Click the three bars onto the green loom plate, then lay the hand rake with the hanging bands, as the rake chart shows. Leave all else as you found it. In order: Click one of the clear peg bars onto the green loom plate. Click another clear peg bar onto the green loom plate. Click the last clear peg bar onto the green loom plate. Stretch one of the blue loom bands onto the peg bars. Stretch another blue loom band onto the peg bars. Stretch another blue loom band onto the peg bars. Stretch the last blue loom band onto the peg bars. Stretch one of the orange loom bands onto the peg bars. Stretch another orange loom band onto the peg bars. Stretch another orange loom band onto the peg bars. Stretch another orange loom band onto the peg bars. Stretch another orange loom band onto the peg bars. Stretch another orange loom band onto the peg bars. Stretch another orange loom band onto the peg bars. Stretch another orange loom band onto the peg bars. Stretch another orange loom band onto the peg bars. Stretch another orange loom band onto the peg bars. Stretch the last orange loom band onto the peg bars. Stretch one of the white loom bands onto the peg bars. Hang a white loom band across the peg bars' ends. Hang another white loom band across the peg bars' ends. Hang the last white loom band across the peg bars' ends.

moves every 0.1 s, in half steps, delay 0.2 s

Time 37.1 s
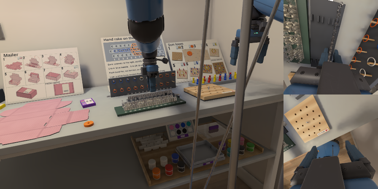C517 R605526414501599514600500498094e609495331 L509556446500600500474500597020e504487366

hold
hold
L500500500500500500495
hold
L500500500500500500497
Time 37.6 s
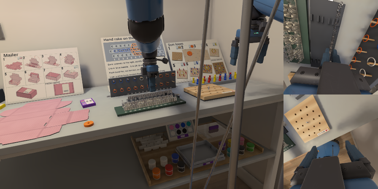C517 R605526414501599514600500498094e609495331 L509556446500600500474500597007e504487366

hold
hold
hold
L500482500
L499462499
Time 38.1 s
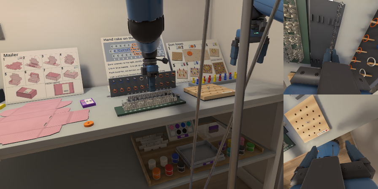C517 R605526414501599514600500498094e609495331 L509556446500600500474500597007e504487367

L500452497
L502452490
L504466463
L505484435
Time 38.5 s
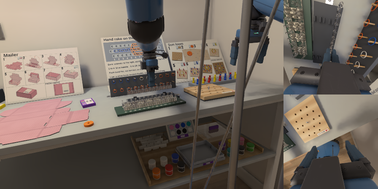C517 R605526414501599514600500498094e609495331 L509548445500600501474499597007e504487365

L496492422500498500500
L488492419500496500500
L483494420
L483496423497498500500
